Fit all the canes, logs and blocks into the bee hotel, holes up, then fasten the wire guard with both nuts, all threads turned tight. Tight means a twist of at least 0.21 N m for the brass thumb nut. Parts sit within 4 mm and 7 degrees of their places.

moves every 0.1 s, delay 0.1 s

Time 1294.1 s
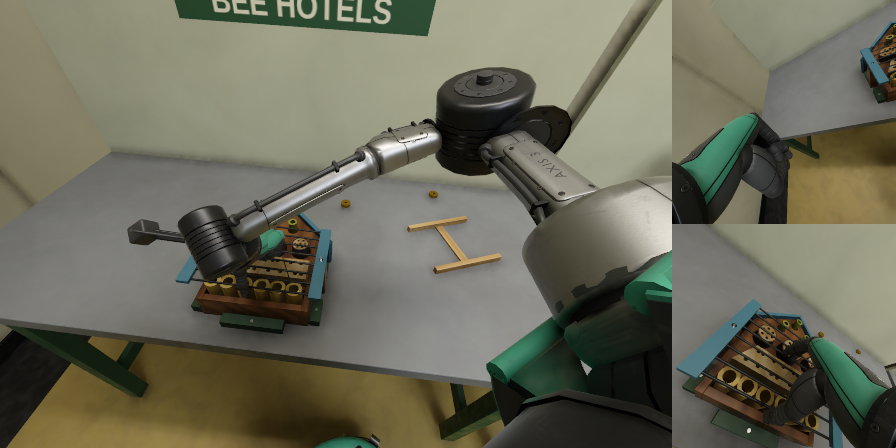C544 R465602329495600503511498599086t514497624i524599625m506597625r490543556l478541551e542529329 L383557272500600500532500405000t522456580i517452625m506457574r490459566l478461560e388529166 E472539

hold
Rt500506501i500496501m500497500
Rt499500500i500500501m500500501
Rt500499500i500501500m500501500
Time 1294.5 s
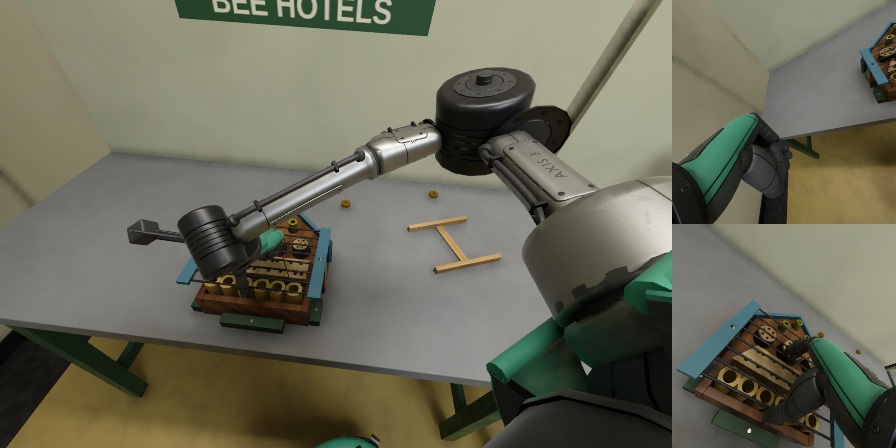C544 R465602329495600503511498599087t515496624i524599625m506597625r490543556l478541551e542529329 L383557272500600500532500405000t522456580i517452625m506457574r490459566l478461560e388529166 E472539

Rt500499500i500501500m500502500
Rt500499500i500502500
Rt500498500i500503500m500502500
Rt500497500i500501500m500503500r500500501
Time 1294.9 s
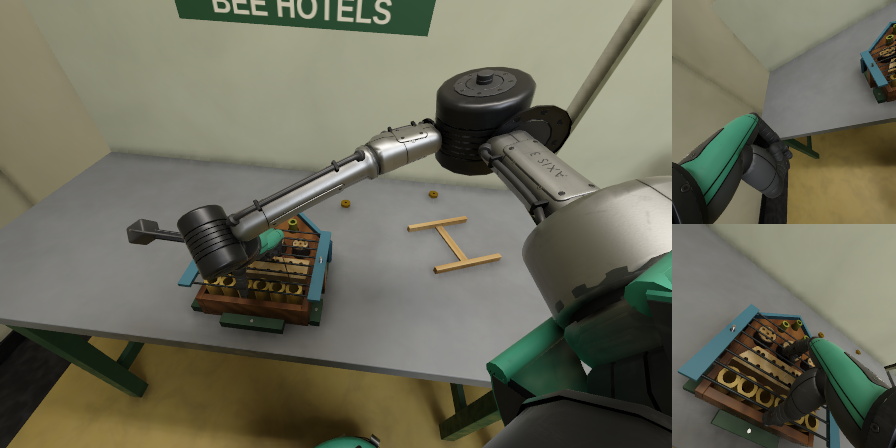C544 R465601329495600503511497599092t514494624i524602626m506599626r490543556l478541551e542529329 L383557272500600500532500405000t522456580i517452625m506457574r490459566l478461560e388529167 E472539

Rr500499502l500499503
R500496500r500498506
R501488500t501500500r500499504l501497504
R509478507t501506501i500497500m500495500r500499508l501499506
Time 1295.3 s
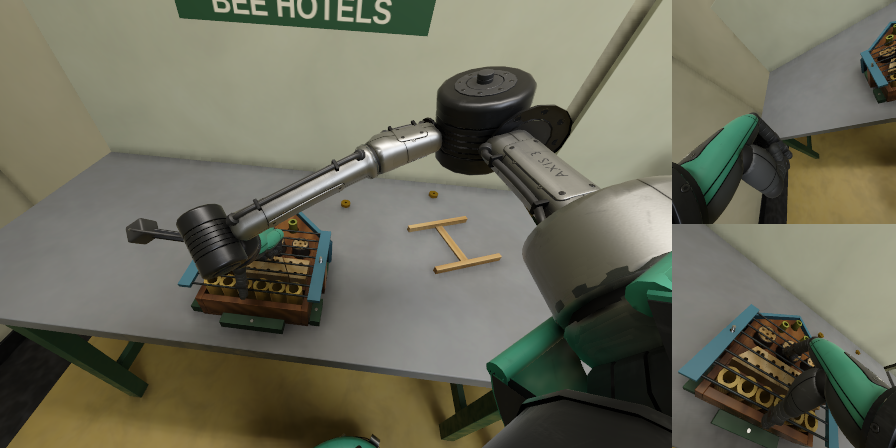C544 R465600329495600503511497599096t514491624i524602626m506602626r490541560l478540554e542529329 L383558272500600500532500405000t522456580i517452625m506457574r490459566l478461560e388529167 E472539

R524472518500499500500t501511501i500491500m500489500l501499505e533483499
R540475530t500512500i500490500m500489500e551484496
R551486538500498499500t500509499i500491499m500488499e563492492
R556495543t500509500i500490500m500488500e566501487
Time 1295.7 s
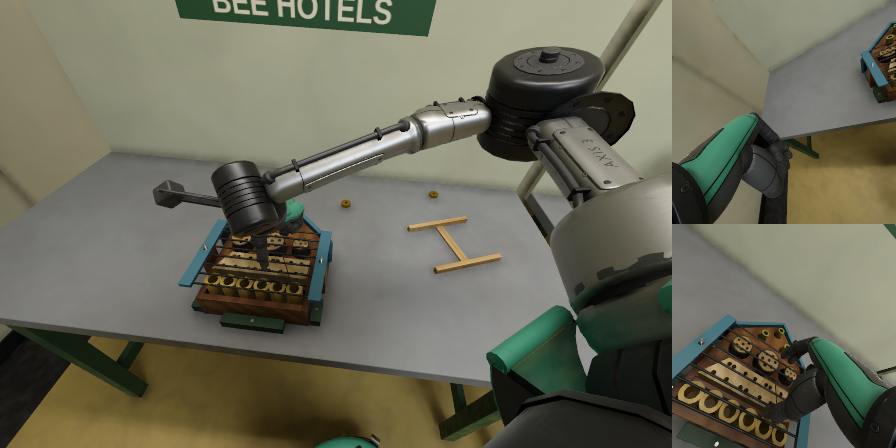C544 R476591337495600503510497600074t515503625i524592626m506591625r490541566l479539559e554524329 L383558272500600500532500405000t522456580i517452625m506457574r490459566l478461560e388530167 E472539

R557500544499498499500t500511500i500490500m500488500e564506481 Le500501500
R555499544499498499500t500512500i500488500m500490500e559507477
R555498543500498499500i500495500m500495500e554506473
R557502542500498499500t500502500i500495500m500497500e547512472
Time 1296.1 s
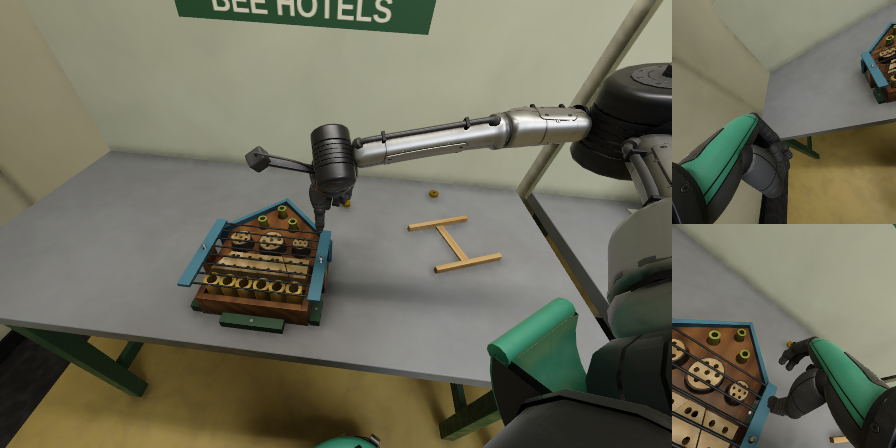C544 R499590355496600502506498600048t515515625i524579626m506577625r490541566l479539559e581524321 L383557272500600500532500405000t522456580i517452625m506457574r490459566l478461560e388529166 E472539

R557498543501497499500t500498500i500499500m500499500e541509471
R557501543500497499500t500503499i500496499m500497499r500500499l500500499e534510473
R556499544500497499500t500502500i500499500m500499500r500499500l500501500e527508476
R556500543500498499500t500503500i500498500m500499500
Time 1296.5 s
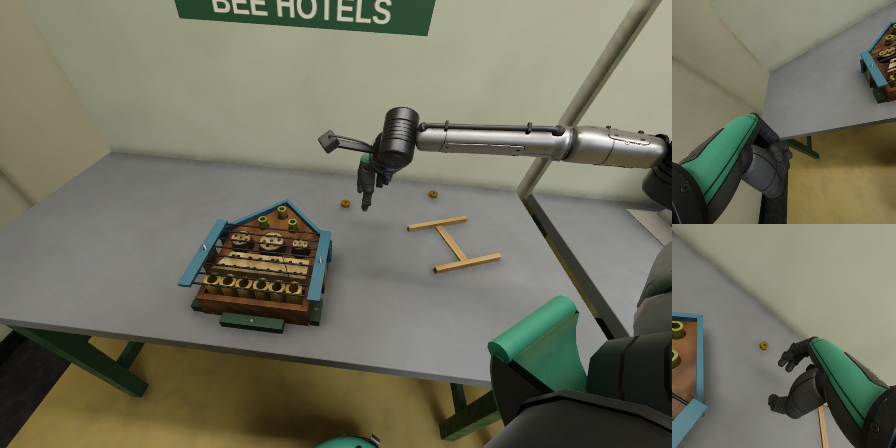C544 R522590372497600501502499600042t515518624i524575625m506575625r490541566l479539559e598528310 L383557272500600500532500405000t522456580i517452625m506457574r490459566l478461560e388529167 E472539

R555499543500498499500t499500500i500501500m500501500l500500501
R556499542500498499500m500501500
R556499543501497499500
R556500543501497499500r500501500
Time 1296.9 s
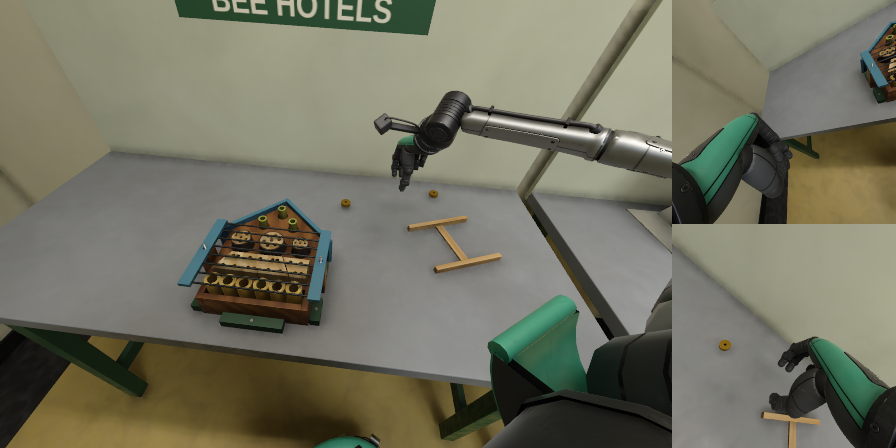C544 R545590390498600500499500600042t515518624i524576625m506575625r490540566l479539560e604531304 L383557272500600500532500405000t522456580i517452625m506457574r490459566l478461560e388529167 E472539

R555500543500498499500i500499500
R555501543500498499500
R555503543500498499500e486496516
R548514537501498499500e482497520
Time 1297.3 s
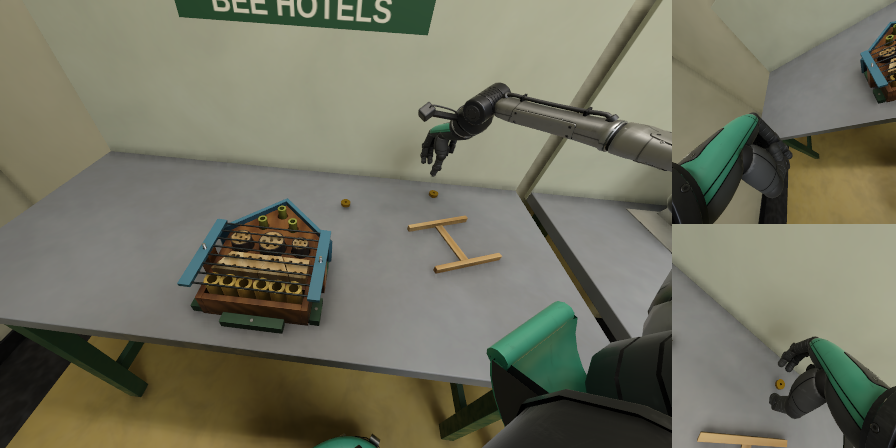C544 R568590408499600500495500600042t515518624i524575625m506575625r490540566l478539560e603531305 L383557272500600500532500405000t522456580i517452625m506457574r490459566l478461560e388529166 E472539

R536531529501498499500
R522545518
R509547508
R501538502
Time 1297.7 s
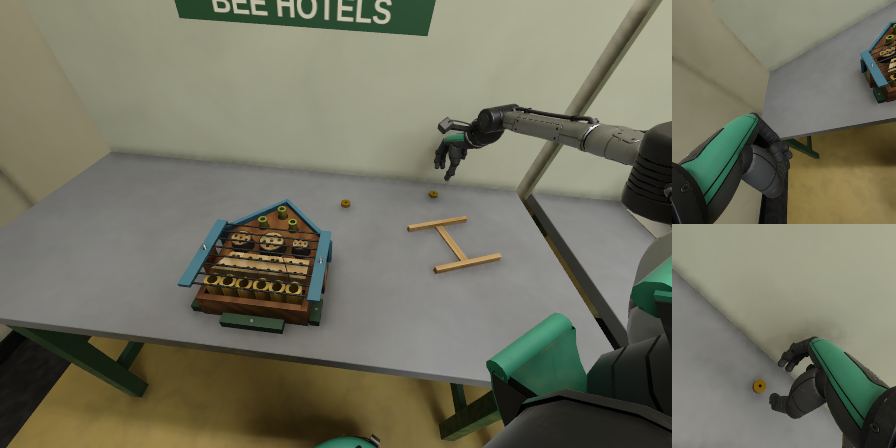C544 R581604418500600500493500600042t515518624i524575625m506575625r490540566l478539560e595532313 L383557272500600500532500405000t522456580i517452625m506457574r490459566l478461560e388529166 E472539

R498525499
R498513500
R498506500
R499503500
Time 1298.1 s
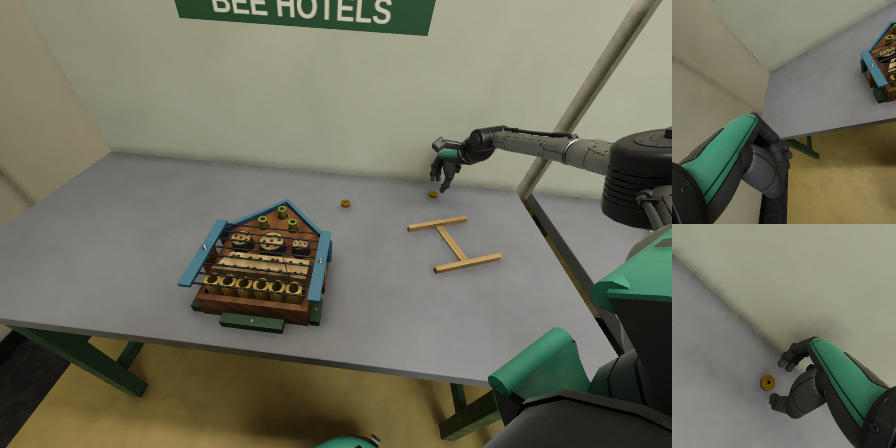C544 R581613419500600500493500600042t515518624i524575625m506575625r490540566l478539560e592536315 L383557272500600500532500405000t522456580i517452625m506457574r490459566l478461560e388529167 E472539

hold
R500501500
hold
hold
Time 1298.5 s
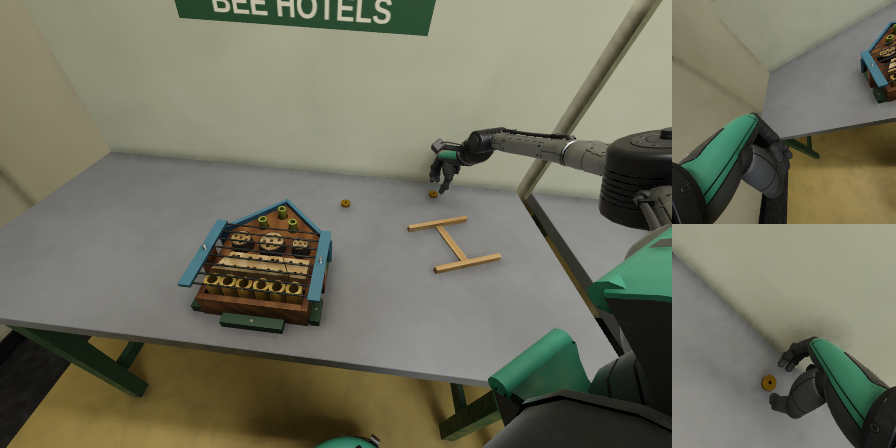C544 R581614418500600500493500600042t515518624i524575625m506575625r490540566l478539560e592537315 L383557272500600500532500405000t522456580i517452625m506457574r490459566l478461560e388529166 E472539

hold
R498505499t501502500
R497511498t501506500i500497500m500497500r500500498l500500498
R497516499t500504500i500496500m500496500r500499500l501500500
R499517500t500503500i500498500m500498500r500500499l501500500
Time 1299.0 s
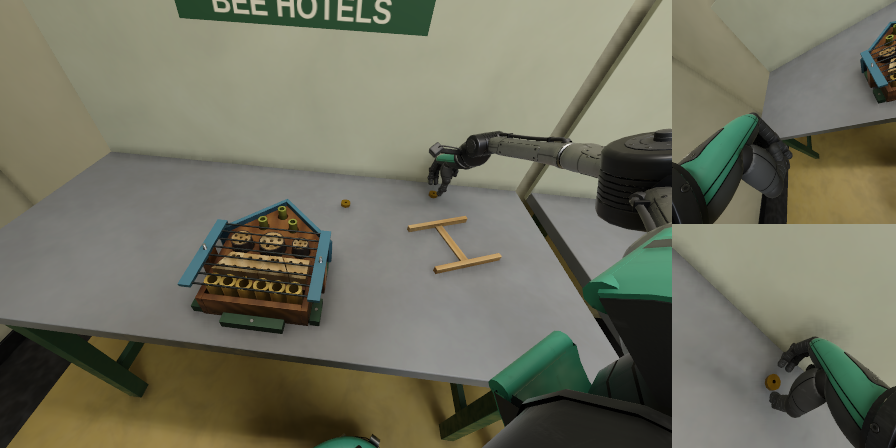C544 R580617418500600500493500600037t515522624i524573625m506574625r490540565l478539559e591537316 L383557272500600500532500405000t522456580i517452625m506457574r490459566l478461560e388529167 E472539

R500514500i500499500m500499500r500500501l500500501
R500509500
R500504500t500505499i500497499m500497499r500500499l500500499
Rt500499500i500501500m501500500r499500500l501500500
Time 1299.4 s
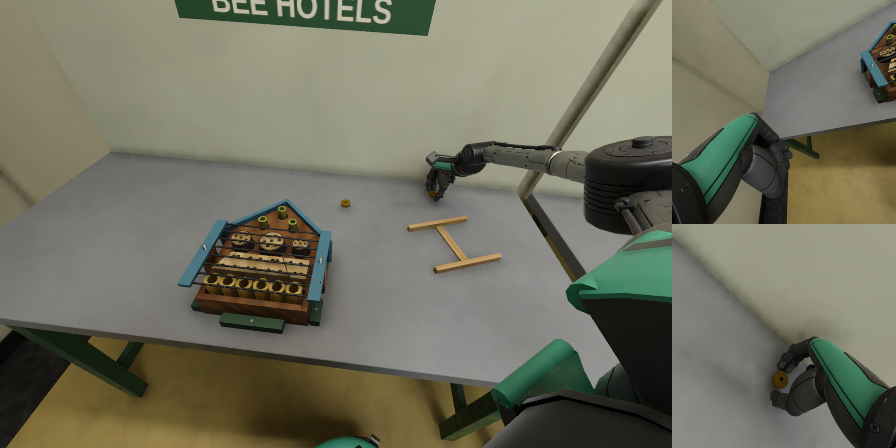C544 R580622418500600500493500600034t515523624i524572625m506572625r490540566l478539560e589540317 L383557272500600500532500405000t522456580i517452625m506457574r490459566l478461560e388529166 E472539

Rt500503500i500498500m500498500r500500499l500500499
Rt500500501i500500501m500499501r500500501l500500501
Rt500503500i500496500m500496500
Rt500504500i500496500m500496500
Rt500505500i500495500m500495500
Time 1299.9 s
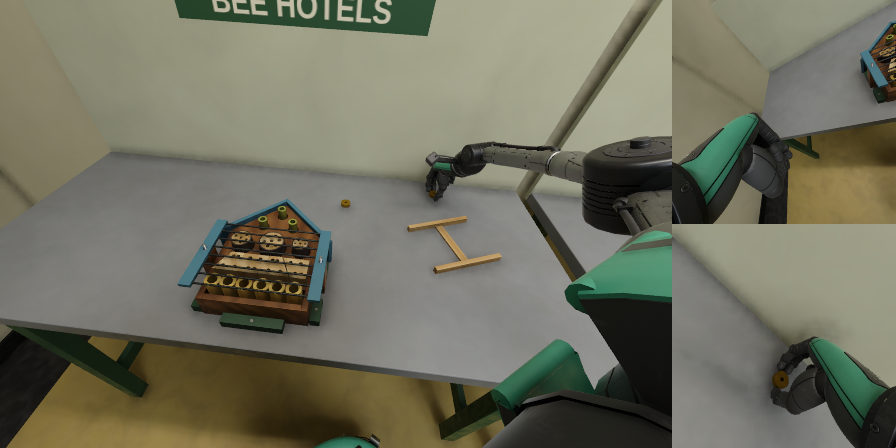C544 R580622418500600500493500600029t515526624i524570625m506569625r490540566l479539560e589540317 L383557272500600500532500405000t522456580i517452625m506457574r490459566l478461560e388529166 E472539

Ri500496500m500496500
Rt500499500i500495500m500501500
Rt500502500i500499500m500499500
Rt500507498i500499499m500497499r500500499l500500499
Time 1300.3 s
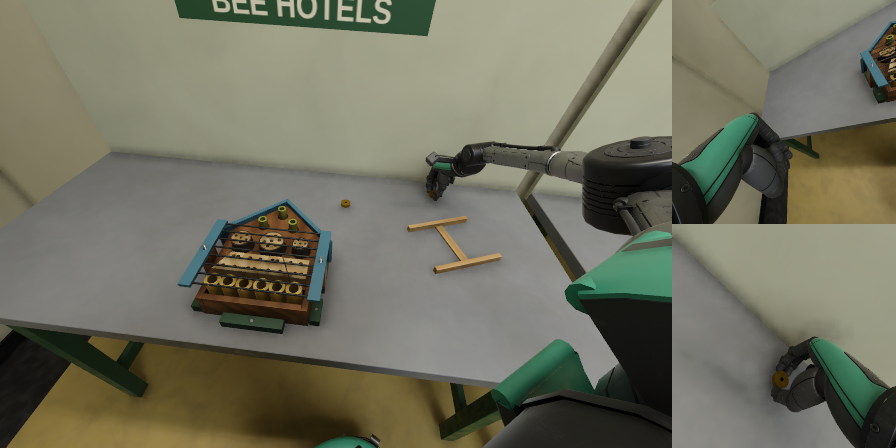C544 R580622418500600500493500600023t515528625i524565626m506566625r490540566l479539560e589540317 L383557272500600500532500405000t522456580i517452625m506457574r490459566l478461560e388529167 E472539

Rt501510498i500498499m500496499r500500497l501500497
Rt501507498
Rt500507498i499497499r500500497l501501497
Rm500496498r500500497l501500497
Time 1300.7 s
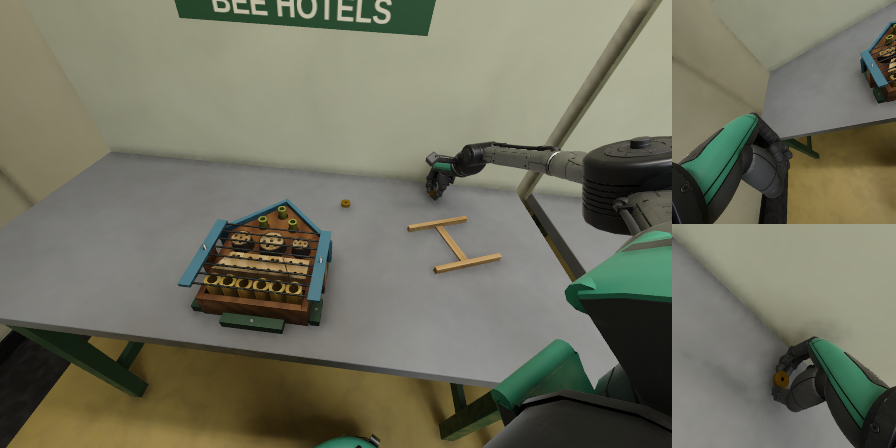C544 R580622418500600500493500600020t515530624i524565625m507566625r490540564l479539558e589540317 L383557272500600500532500405000t522456580i517452625m506457574r490459566l478461560e388529166 E472539

Rr500500497
Rr500500497l500500498
hold
Rr500501497l500501498
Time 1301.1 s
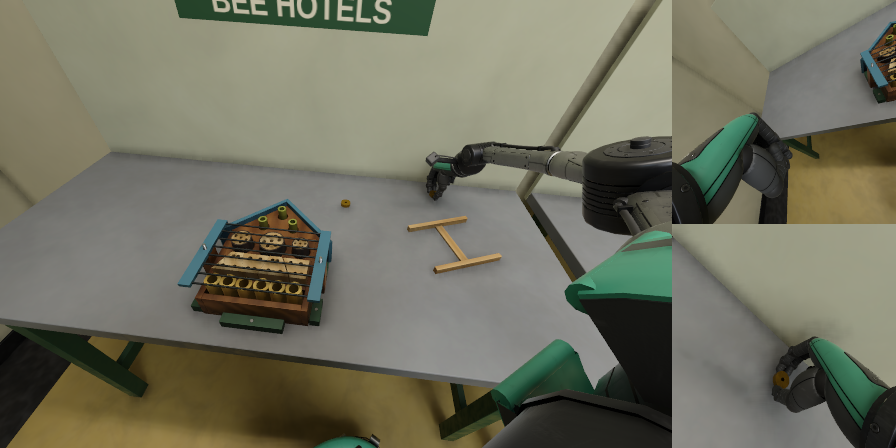C544 R580622418500600500493500600020t515530624i523564625m507566625r490540560l479539554e589540317 L383557272500600500532500405000t522456580i517452625m506457574r490459566l478461560e388529166 E472539

hold
hold
R500493499i500498500r499501499l500501499
R500484499
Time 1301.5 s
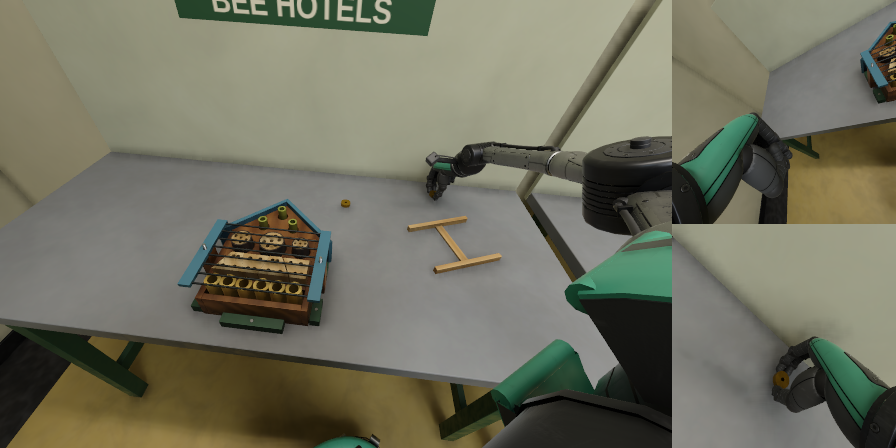C544 R580622418500600500493500600020t515530624i523564625m507566625r490541558l479540553e589540317 L383557272500600500532500405000t522456580i517452625m506457574r490459566l478461560e388529166 E472539

R500468500e510485494
R499453500500499500500r500501499l500501499e512480493
R497441497500498501500t501507498i499497499
R492439491499495500500t501508498m499495499r500501499
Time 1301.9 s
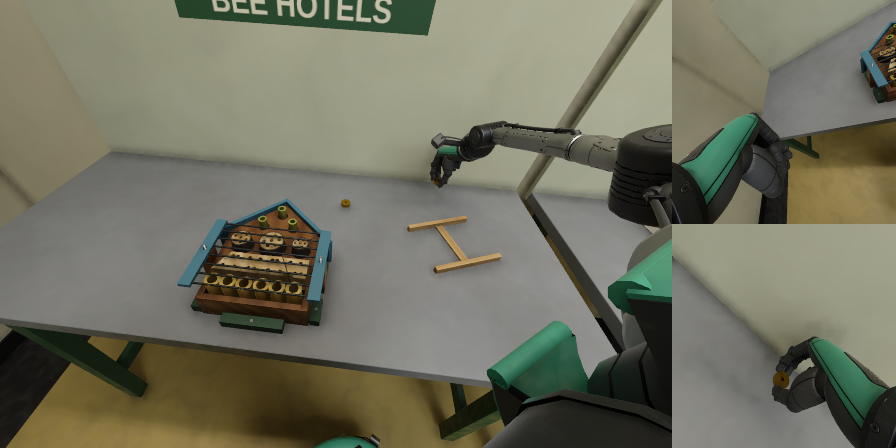C544 R580607418500600500493500600020t515530624i524565625m507566625r490542557l478542552e593535315 L383557272500600500532500405000t522456580i517452625m506457574r490459566l478461560e388529166 E472539

R478452477499488500500t501509498i499496499r500501499
R464470463500481500500t501510498m500494499
R455487453500475500500i500495499m500494498
R452495451499472500500
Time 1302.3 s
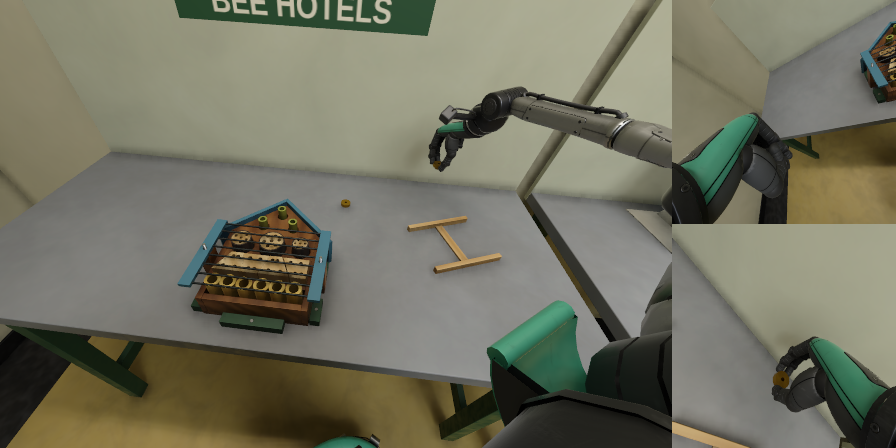C544 R569590408500600501474499597020t516530624i523564625m506566626r490543556l478542551e602531306 L383557272500600500532500405000t522456580i517452625m506457574r490459566l478461560e388529166 E472539

R451498451499470500500
R451500452499469500500
R452500453499468501500
R453500454499468501500
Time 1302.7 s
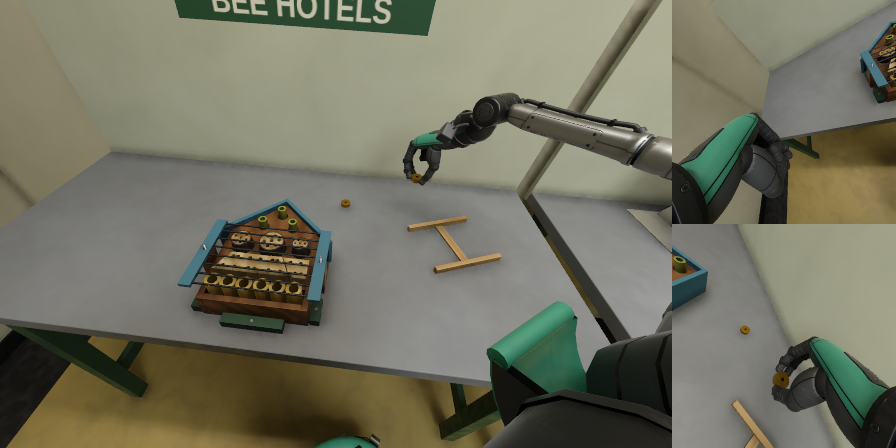C544 R550589388501600500437500578020t516530624i524564625m506565625r490543556l478542551e608533298 L383557272500600500532500405000t522456580i517452625m506457574r490459566l478461560e388529167 E472539

R454500454499468500500
R454500454499469500500
R453500454499469500500
R452500453499468501500
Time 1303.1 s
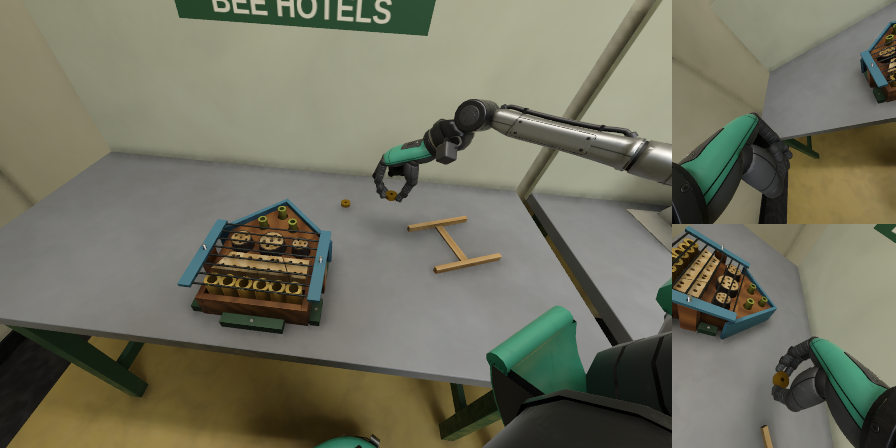C544 R532589369501600500410501544020t516530624i524564625m506565625r490543556l478542551e609533298 L383557272500600500532500405000t522456580i517452625m506457574r490459566l478461560e388529167 E472539

R451500452499469501500t500511497
R451500451499470501500e486493518 Le501500500
R451500451500472500500e483490522
R453501454500475500500
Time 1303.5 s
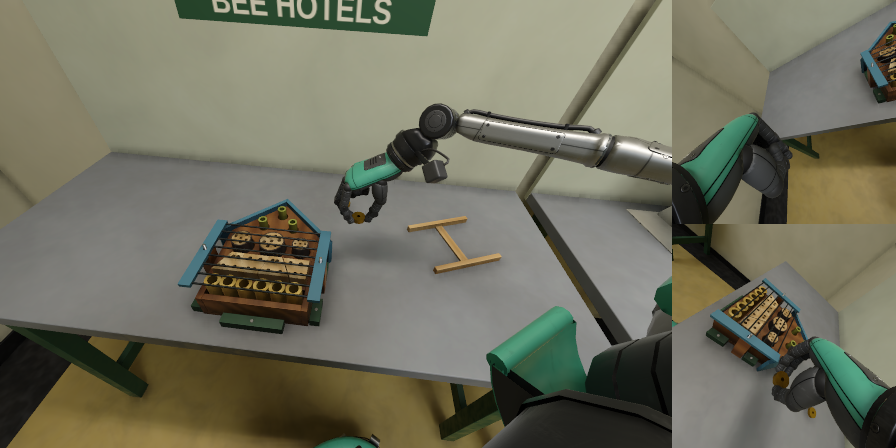C544 R512589350500600500400500503019t515530624i524564625m506565625r490543556l478542551e605532303 L382558272500600500532500405000t522456580i517452625m506457574r490459566l478461560e388530167 E472539

R460506460499480500500
R469508469499485501500
R482509481499492501500
R492508491
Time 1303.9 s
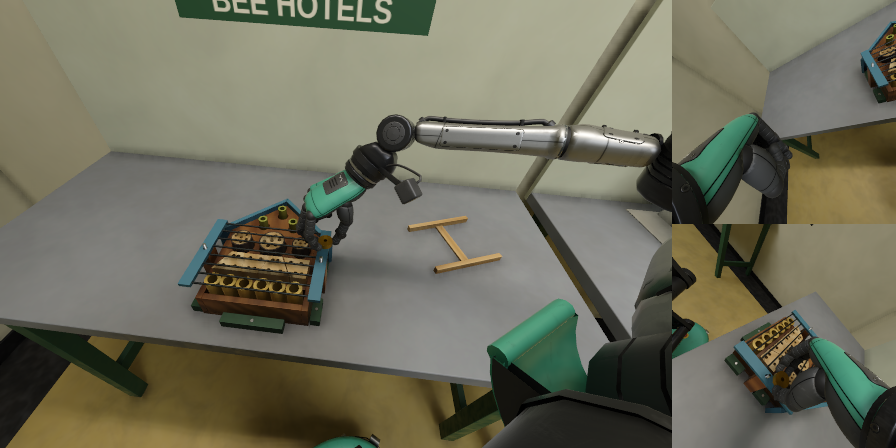C544 R498591335501600500403501477019t515530624i524564625m506565625r490543556l478542551e597529311 L383557272500600500532500405000t522456580i517452625m506457574r490459566l478461560e388530167 E472539

R497506497
hold
R499502499
hold
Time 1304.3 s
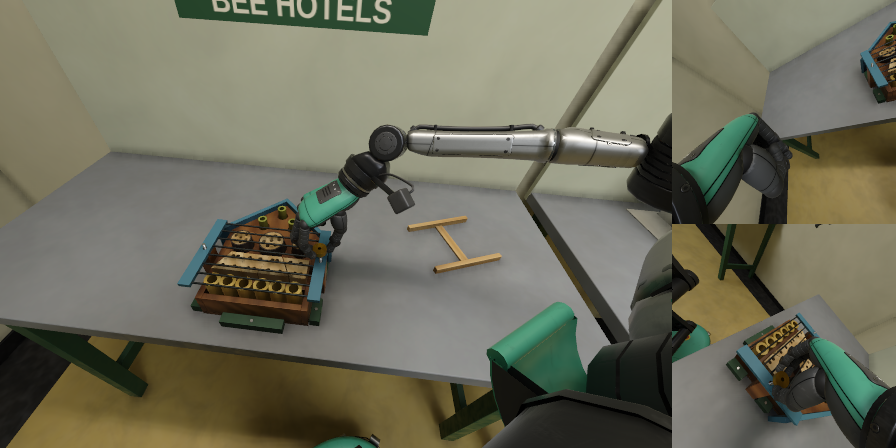C544 R496593334500600499403500476019t515530624i524564625m506565625r490543556l478542551e595529313 L383557272500600500532500405000t522456580i517452625m506457574r490459566l478461560e388530167 E472539

hold
hold
R502499499500500501500
R503499498
R503501498
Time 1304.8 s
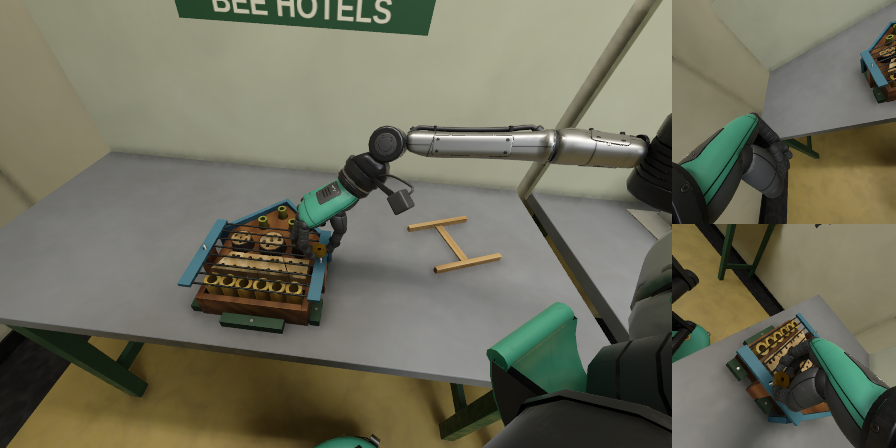C544 R496594333500600499403500476019t515530624i524564625m506565625r490543556l478542551e595529312 L383557272500600500532500405000t522456580i517452625m506457574r490459566l478461560e388530167 E472539

R501502499
R500503500
R500502500
R500502500
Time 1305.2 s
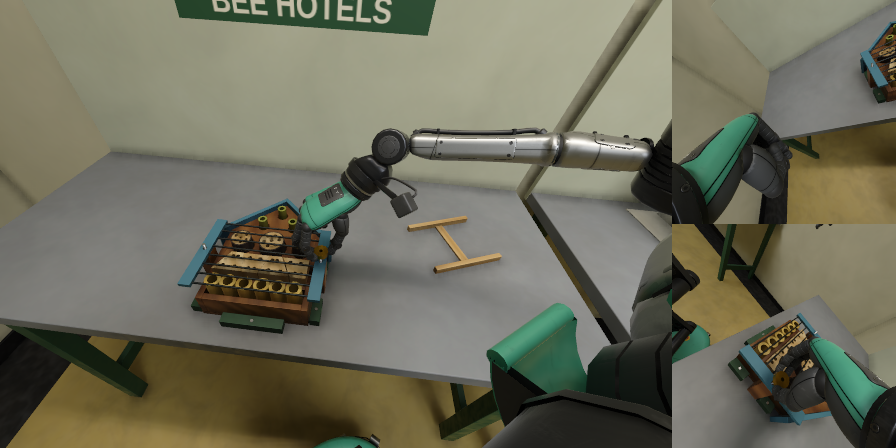C544 R497594333499600499403499476019t515530624i524564625m506565625r490543556l478542551e596530312 L383557272500600500532500405000t522456580i517452625m506457574r490459566l478461560e388530167 E472539

R500502500
R500503500
R500503500
hold
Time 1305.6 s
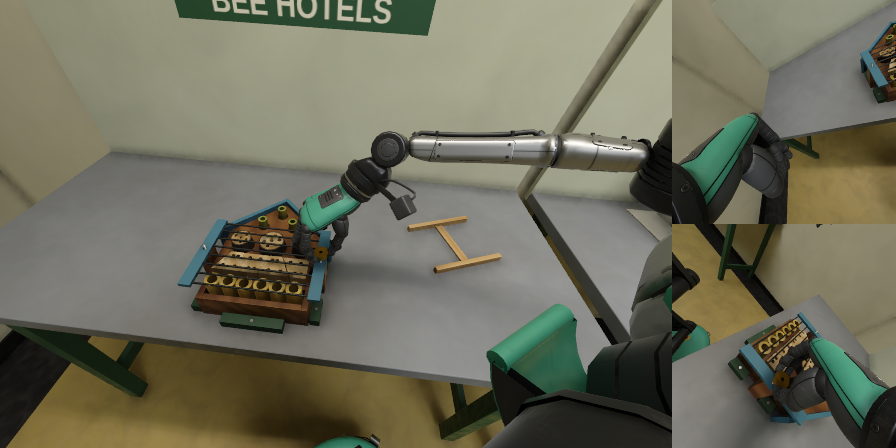C544 R497595333499600499403499476019t515530624i524564625m506565625r490543556l478542551e596530312 L383557272500600500532500405000t522456580i517452625m506457574r490459566l478461560e388530167 E472539

hold
R501500500
hold
hold
